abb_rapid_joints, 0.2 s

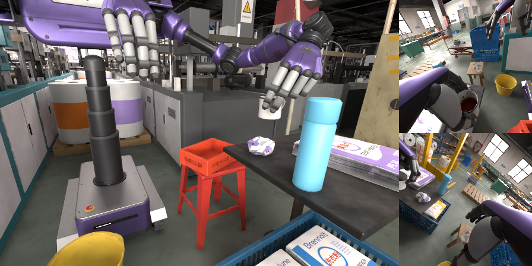R joints 92 4 -87 106 52 -99 97, 650 129 983, 0 0 -100, 100 0 0, 168, tips 26 -18 216, 37 182 218, 7 183 219, -22 184 213, -49 181 180. L joints 47 46 -16 69 86 -95 -38, 767 578 873, -26 -22 -94, -67 74 1, 73, tips 26 -31 218, 42 -130 220, 11 -130 219, -17 -75 98, -39 -73 89. Torso joints 435. Camera 1311 -8 993, -84 44 -31, 45 89 2
T_ROB_R: MoveAbsJ [92.3,4.4,-87.1,105.6,52.5,-99.2,97.0], vmax, fine, tool0;
T_ROB_R: g_MoveTo 168.0;
T_ROB_R: Set_thumb [26.1,-18.5,216.2];
T_ROB_R: Set_index [36.9,182.3,218.3];
T_ROB_R: Set_middle [6.9,183.1,219.3];
T_ROB_R: Set_ring [-21.9,183.8,212.8];
T_ROB_R: Set_little [-49.1,180.7,180.0];
T_ROB_L: MoveAbsJ [46.6,46.3,-15.8,69.1,86.5,-94.9,-37.8], vmax, fine, tool0;
T_ROB_L: g_MoveTo 73.1;
T_ROB_L: Set_thumb [26.1,-30.6,217.7];
T_ROB_L: Set_index [41.6,-129.9,219.6];
T_ROB_L: Set_middle [11.0,-129.9,219.5];
T_ROB_L: Set_ring [-17.2,-74.7,98.4];
T_ROB_L: Set_little [-38.8,-72.9,89.1];
Set_torso [435.1];

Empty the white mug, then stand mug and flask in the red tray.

T_ROB_R: MoveAbsJ [92.3,4.5,-87.1,105.7,52.3,-99.2,97.2], vmax, fine, tool0;
T_ROB_L: MoveAbsJ [39.5,47.2,-13.0,77.7,89.3,-93.4,-33.0], vmax, fine, tool0;
T_ROB_L: g_MoveTo 58.6;
T_ROB_L: Set_thumb [27.5,-51.2,214.8];
T_ROB_L: Set_index [40.3,-119.5,217.7];
T_ROB_L: Set_middle [10.9,-119.2,216.9];
T_ROB_L: Set_ring [-17.5,-75.1,98.3];
T_ROB_L: Set_little [-37.9,-72.3,89.2];
